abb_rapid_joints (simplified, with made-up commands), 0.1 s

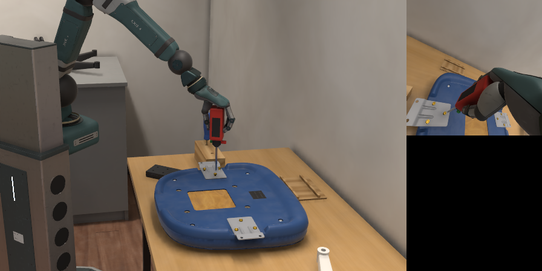R joints 70 13 118 10 3, 257 -485 237, 4 -2 -100, 31 -95 3, 36, tips 15 21 124, 21 70 125, 4 72 125. Torso joints 560. Base. Camera -1139 -1267 787, 81 48 -34, 52 -85 3
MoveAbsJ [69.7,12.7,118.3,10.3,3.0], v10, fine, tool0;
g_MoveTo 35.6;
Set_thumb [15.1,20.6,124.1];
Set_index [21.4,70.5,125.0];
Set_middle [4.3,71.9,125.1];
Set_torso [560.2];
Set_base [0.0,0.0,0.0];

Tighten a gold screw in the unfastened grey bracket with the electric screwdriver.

MoveAbsJ [69.3,12.6,119.3,9.5,2.9], v40, fine, tool0;
g_MoveTo 20.3;
Set_thumb [18.6,58.6,110.1];
Set_index [20.0,44.7,116.0];
Set_middle [4.7,57.7,120.1];
